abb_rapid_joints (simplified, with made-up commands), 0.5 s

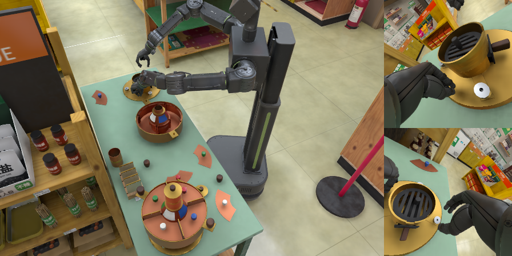R joints 106 36 -124 88 72 -46 67, 628 -188 125, -6 3 -100, 100 -5 -6, 33, tips 12 17 105, 20 62 105, 5 62 105, -8 34 56, -18 33 50. L joints 88 9 -118 66 72 -33 46, 636 -20 36, 0 0 -100, -88 48 0, 0, tips 13 -33 105, 20 -43 106, 5 -42 106, -8 -33 56, -18 -33 50. Torso joints 663. Base. Camera 246 1269 1170, 4 -68 -74, -100 -7 1
T_ROB_R: MoveAbsJ [105.7,36.0,-124.1,87.9,71.7,-46.4,67.3], v10, fine, tool0;
T_ROB_R: g_MoveTo 32.8;
T_ROB_R: Set_thumb [12.1,16.8,104.6];
T_ROB_R: Set_index [20.1,62.2,105.4];
T_ROB_R: Set_middle [5.4,62.2,105.1];
T_ROB_R: Set_ring [-7.9,33.8,55.5];
T_ROB_R: Set_little [-18.2,33.1,49.7];
T_ROB_L: MoveAbsJ [88.0,9.5,-117.6,65.7,71.6,-33.0,45.7], v10, fine, tool0;
T_ROB_L: g_MoveTo 0.0;
T_ROB_L: Set_thumb [12.9,-33.1,104.8];
T_ROB_L: Set_index [20.3,-42.6,105.7];
T_ROB_L: Set_middle [5.0,-42.4,105.6];
T_ROB_L: Set_ring [-8.4,-33.4,55.7];
T_ROB_L: Set_little [-17.6,-32.9,49.9];
Set_torso [663.2];
Set_base [0.0,0.0,0.0];

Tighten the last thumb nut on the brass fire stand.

T_ROB_R: MoveAbsJ [97.5,37.9,-122.2,78.9,81.5,-30.8,31.8], v80, fine, tool0;
T_ROB_R: g_MoveTo 33.1;
T_ROB_R: Set_thumb [12.2,16.5,104.6];
T_ROB_R: Set_index [20.1,62.2,105.3];
T_ROB_R: Set_middle [5.4,62.3,105.1];
T_ROB_R: Set_ring [-7.9,34.0,55.2];
T_ROB_R: Set_little [-17.3,33.1,50.5];
T_ROB_L: MoveAbsJ [88.1,9.2,-118.2,65.4,71.4,-32.6,46.2], v10, fine, tool0;
T_ROB_L: Set_thumb [13.3,-43.2,101.2];
T_ROB_L: Set_index [18.7,-37.5,103.4];
T_ROB_L: Set_middle [4.6,-38.0,102.9];
T_ROB_L: Set_ring [-8.4,-33.9,53.2];
T_ROB_L: Set_little [-16.7,-32.9,47.3];
